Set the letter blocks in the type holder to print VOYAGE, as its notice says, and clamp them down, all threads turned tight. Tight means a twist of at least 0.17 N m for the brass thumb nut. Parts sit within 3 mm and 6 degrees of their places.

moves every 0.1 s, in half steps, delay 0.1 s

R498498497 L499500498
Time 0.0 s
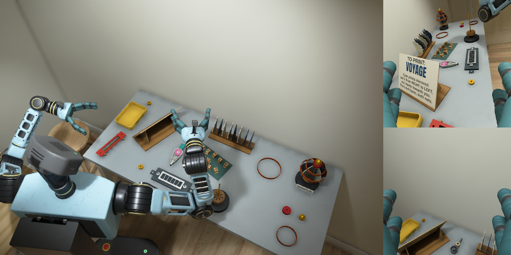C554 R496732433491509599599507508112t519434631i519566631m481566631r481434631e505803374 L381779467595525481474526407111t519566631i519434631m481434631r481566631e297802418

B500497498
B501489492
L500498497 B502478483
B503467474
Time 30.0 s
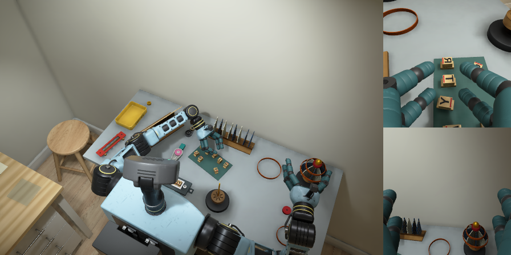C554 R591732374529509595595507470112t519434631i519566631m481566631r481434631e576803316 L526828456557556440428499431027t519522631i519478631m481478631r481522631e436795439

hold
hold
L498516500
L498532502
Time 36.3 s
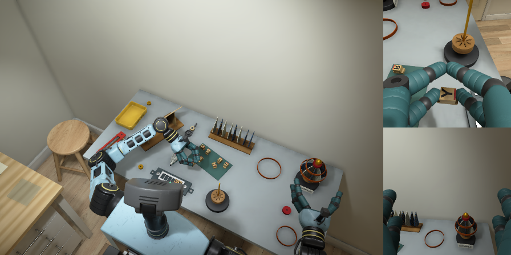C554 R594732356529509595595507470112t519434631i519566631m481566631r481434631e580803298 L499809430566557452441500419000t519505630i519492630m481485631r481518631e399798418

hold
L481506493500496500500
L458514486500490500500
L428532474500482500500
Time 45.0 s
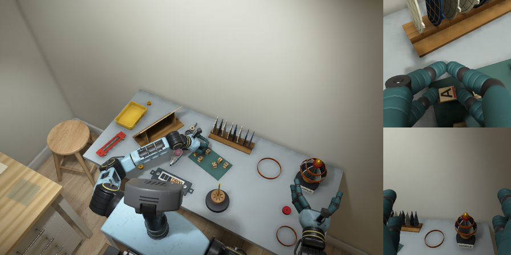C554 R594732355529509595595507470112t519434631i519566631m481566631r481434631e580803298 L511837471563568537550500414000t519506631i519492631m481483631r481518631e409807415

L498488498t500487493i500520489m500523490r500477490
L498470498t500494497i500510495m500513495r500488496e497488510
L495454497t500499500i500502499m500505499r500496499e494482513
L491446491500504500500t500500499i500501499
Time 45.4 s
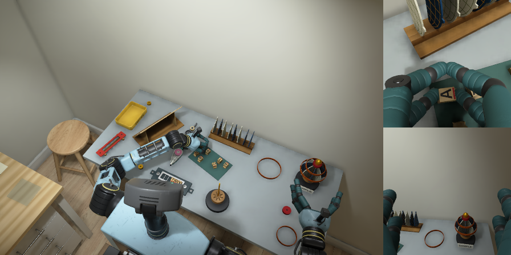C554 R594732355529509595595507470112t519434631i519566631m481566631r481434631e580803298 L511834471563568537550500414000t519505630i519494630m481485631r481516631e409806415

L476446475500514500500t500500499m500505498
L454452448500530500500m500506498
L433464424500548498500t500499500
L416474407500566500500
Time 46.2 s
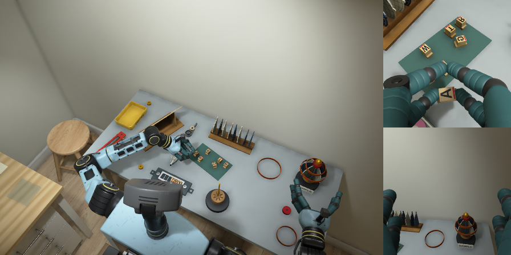C554 R594732355529509595595507470112t519434631i519566631m481566631r481434631e580804298 L492823447573569499498501400000t519506630i519493630m481484631r481517631e386796412

L411510397498580500500
L414518401498574500500
L428524415498560498500t500498499
L447532437498540500500
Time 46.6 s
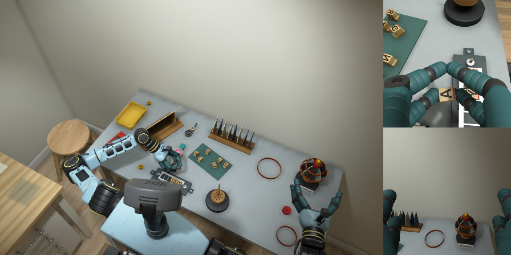C554 R594732355529509595595507470112t519434631i519566631m481566631r481434631e580804298 L477825429565569467454501411000t519506630i519493630m481484631r481517631e376790408

L466528462498522500500
L483518482
hold
L497502496500502500500
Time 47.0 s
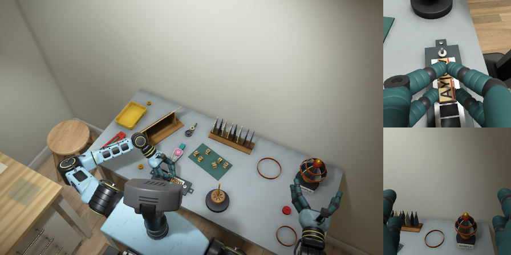C554 R594732356529509595595507470112t519434631i519566631m481566631r481434631e580803298 L471829423560568458442501418000t519506630i519493630m481484631r481517631e373788405

hold
hold
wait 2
L500502500
L500504500
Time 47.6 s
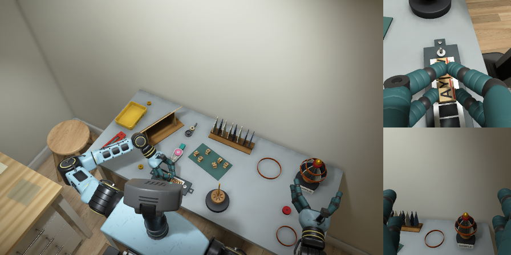C554 R594732356529509595595507470112t519434631i519566631m481566631r481434631e580803298 L471829422560568458442501419000t519506630i519493630m481484631r481517631e373788405

L500508500
L498510498
L498510498
L498510498
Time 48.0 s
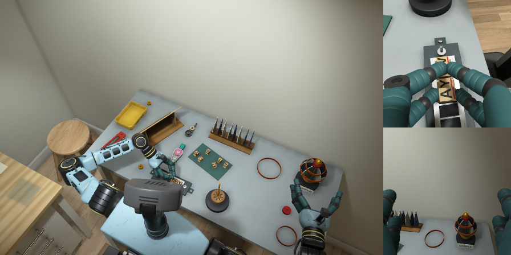C554 R594732356529509595595507470112t519434631i519566631m481566631r481434631e580803298 L471831422560568458442501419000t519506630i519493630m481484631r481517631e373789405

L500510498
L500510498
L500510498
L498510498
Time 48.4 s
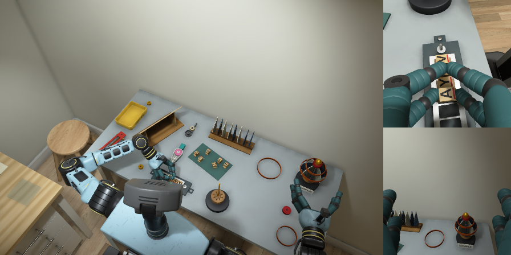C554 R594732356529509595595507470112t519434631i519566631m481566631r481434631e580803298 L471833422560568458442501419000t519506630i519493630m481484631r481517631e374790405

L498512498
L498510498
L500510500
L500508498
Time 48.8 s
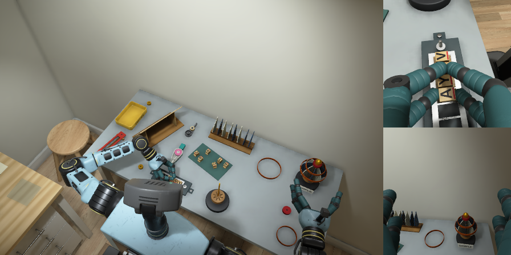C554 R594732356529509595595507470112t519434631i519566631m481566631r481434631e580803298 L471835422560568458442501419000t519506630i519493630m481484631r481517631e374791405

hold
hold
hold
hold
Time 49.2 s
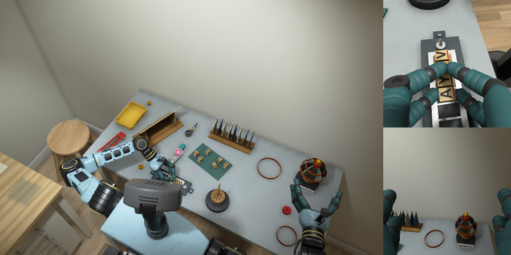C554 R594732355529509595595507470112t519434631i519566631m481566631r481434631e580803298 L471836422560568458442501419000t519506630i519493630m481484631r481517631e374791405

Lt500502500i500499499m500503498r500497499
Lt500510501i500491501m500498500r500502500
Lt500515501i500486501m500495500r500505500
Lt500513501m500495500r500505500
Li500492500m500496500r500504500
Lt500503500
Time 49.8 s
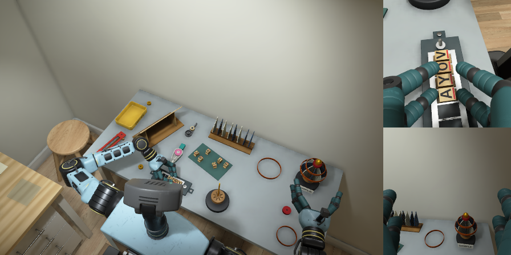C554 R594732355529509595595507470112t519434631i519566631m481566631r481434631e580803298 L471836422560568458442501419021t519519631i519482631m481480631r481520631e374791405

hold
L500496500
L500480500
L502460500
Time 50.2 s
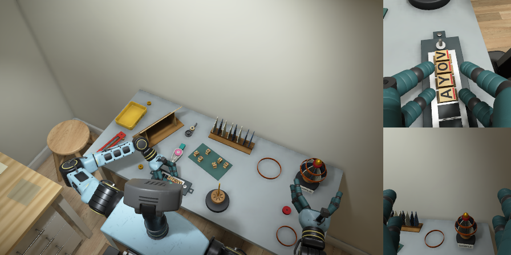C554 R594732355529509595595507470112t519434631i519566631m481566631r481434631e580803298 L471835422560568458442501419027t519522631i519478631m481478631r481522631e374791405

L510448503500496500500
L529448508500488498500
L562454522497472496500
L596462535497456494500
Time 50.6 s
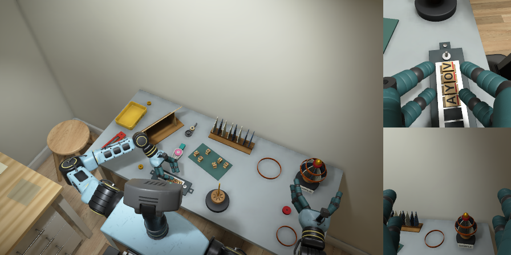C554 R594732355529509595595507470112t519434631i519566631m481566631r481434631e580803298 L474827424562568460445501416028t519522631i519478631m481478631r481522631e374790406

L621472546495438491500
L634482550496426488500
L640490551498420488500
L640496549500418486500
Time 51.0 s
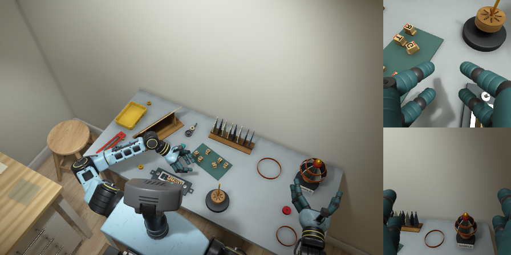C554 R594732356529509595595507470112t519434631i519566631m481566631r481434631e580803298 L496823432575564484479500402028t519522631i519478631m481478631r481522631e383796410

L636506546502424486500
L623514542502434486500
L595524531503452490500
L564528521503468494500
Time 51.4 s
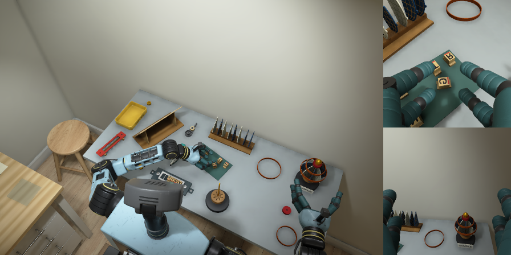C554 R594732355529509595595507470112t519434631i519566631m481566631r481434631e580803298 L519824441579559517521499402028t519522631i519478631m481478631r481522631e401807412

L532524510
hold
hold
hold
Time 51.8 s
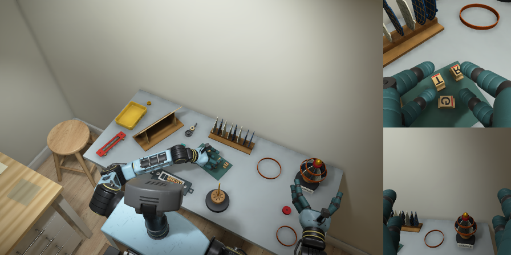C554 R594732355529509595595507470112t519434631i519566631m481566631r481434631e580803298 L525828444578557525531500405028t519522631i519478631m481478631r481522631e410812410

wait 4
L496498501
hold
hold
hold
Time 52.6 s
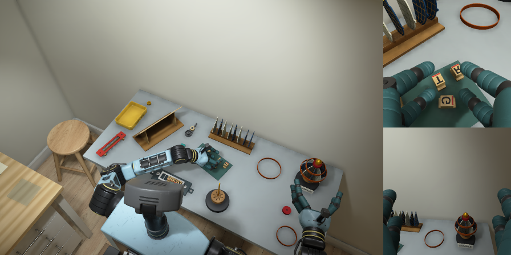C554 R594732355529509595595507470112t519434631i519566631m481566631r481434631e580803298 L525828444578557526531500405028t519522631i519478631m481478631r481522631e410812410

L498516498500498500500
L498534498500496500500
L497546496
L496546499
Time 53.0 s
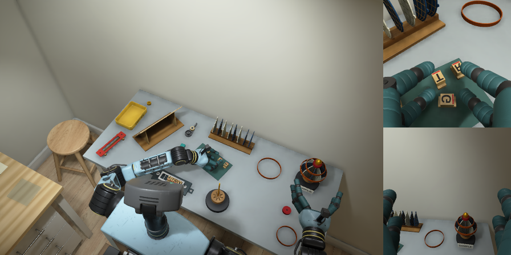C554 R594732355529509595595507470112t519434631i519566631m481566631r481434631e580803298 L525831444578557527532500405028t519522631i519478631m481478631r481522631e410813409

L496532499500498500500
hold
L498504498
hold
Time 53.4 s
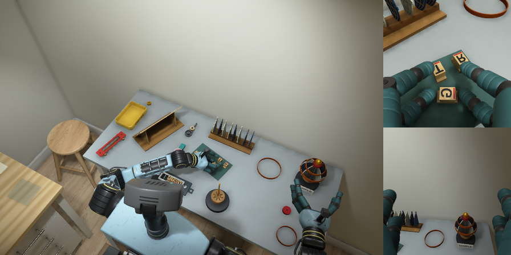C554 R594732355529509595595507470112t519434631i519566631m481566631r481434631e580803298 L525837444577557527533500406028t519522631i519478631m481478631r481522631e409815407

hold
Lt500494500i500505500m500506500r500495500
hold
Lt500494500i500505500m500506500r500495500
Lt500494500i500505500m500506500r500495500
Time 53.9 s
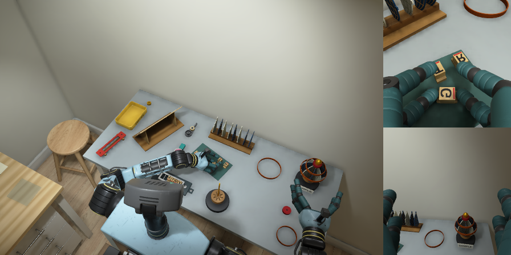C554 R594732355529509595595507470112t519434631i519566631m481566631r481434631e580803298 L525837444577558527533500406019t519517631i519482631m481482631r481519631e410815407

Lt500494500i500505500m500506500r500495500
Lt500494500i500505500m500501500r500499500
Lt500494499i500505500m500500499r500500499
Lt500494500i500505500r500500499
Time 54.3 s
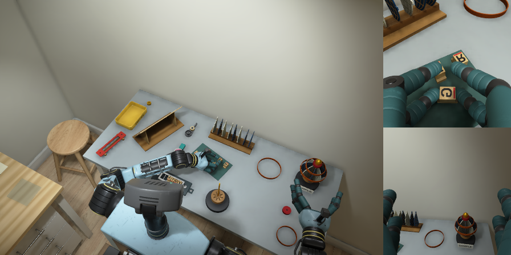C554 R594732355529509595595507470112t519434631i519566631m481566631r481434631e580803298 L525837444577557527533500406007t519510631i519487631m481484632r481518632e410815407

Lt500495500i500505500
Li500505500
Li500505500
Lt500497499i500504499m500505499r500496499
L498490498t500496498i500505497m500506498r500494498
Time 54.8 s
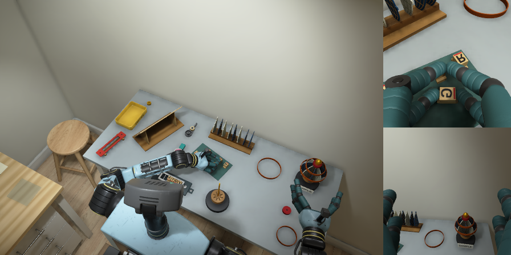C554 R594732355529509595595507470112t519434631i519566631m481566631r481434631e580803298 L525837444577557527533500406000t519506632i519492632m481483631r481518631e410815407

L498472498i500504497
L494456499e496484517
L490446497
L471446492500508500500
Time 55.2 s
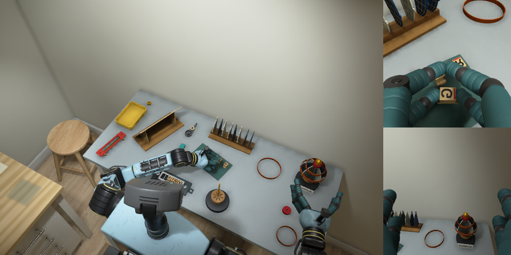C554 R594732355529509595595507470112t519434631i519566631m481566631r481434631e580803298 L525832444577557527533500406000t519504631i519492631m481485631r481517631e409814408

L443452484500518500500
L410462474500532500500
L382472466500546500500
L368482462500556500500t500498499
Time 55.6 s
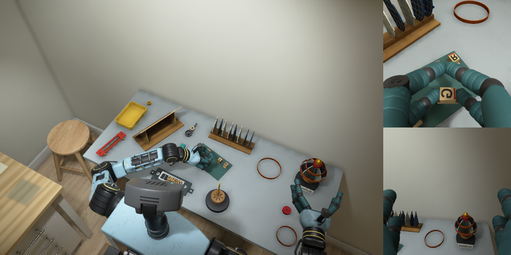C554 R594733355529509595595507470112t519434631i519566631m481566631r481434631e580804298 L514824440580558518522500402000t519504631i519492631m481485631r481517631e400808411

L361490461498562500500
L361496461498564500500
L363500460498564498500i500504499
L369506460500560498500
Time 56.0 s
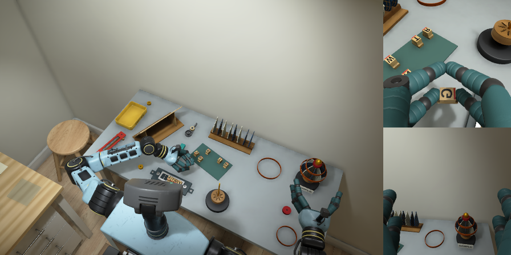C554 R594732355529509595595507470112t519434631i519566631m481566631r481434631e580804298 L490823433580558489486500401000t519505631i519492631m481485631r481517631e378793408

L378514462500552498500
L399522468500540498500i500504498
L428530478498528498500
L458528486498516500500
